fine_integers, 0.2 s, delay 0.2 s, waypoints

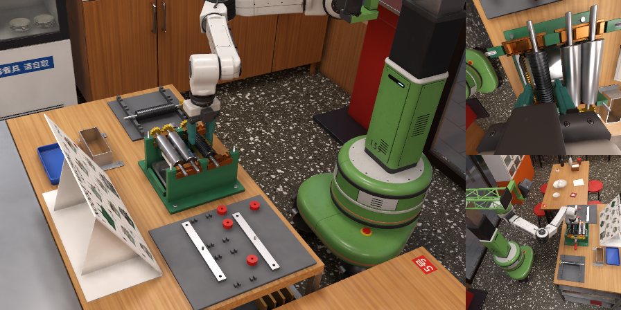R 856 131 963, 0 0 -100, 100 0 0, 45. Base. Camera 1450 1350 1953, -40 -68 -61, -89 46 6
85596,13134,96258,22144,22249,27,4511,0,0,0

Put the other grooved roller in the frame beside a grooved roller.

86206,-380,100707,28000,14139,-105,4511,-23,-8,1
